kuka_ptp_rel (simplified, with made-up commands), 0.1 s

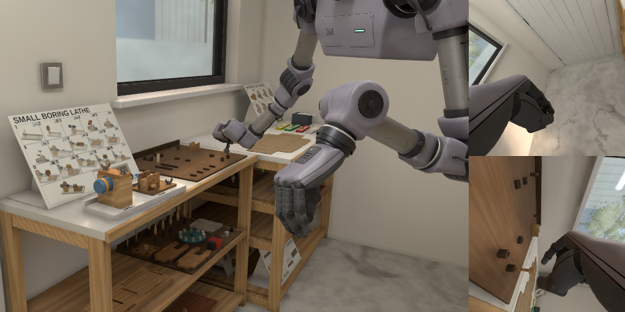R joints -26 43 47 -39 -53 80, 75 -828 94, -60 -63 -50, 62 -76 20, 12, tips 15 27 124, 22 66 126, 5 43 74, -11 40 66, -27 38 59. L joints -20 10 135 0 -80 0, 345 322 213, -3 16 -99, -100 5 4, 0, tips 14 -41 123, 21 -51 125, 5 -50 125, -11 -51 122, -29 -52 109. Torso joints 787. Base. Camera 670 887 493, -33 -91 -25, -94 33 4

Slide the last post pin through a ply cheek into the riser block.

R: PTP_REL {A1 2.96, A2 -0.80, A3 -5.38, A4 -3.44, A5 2.85, A6 2.32}
R: GRIP(12.4)
L: PTP_REL {A1 0.01, A2 0.05, A3 -0.01, A4 0.02, A5 0.01, A6 0.03}
L: GRIP(0.3)
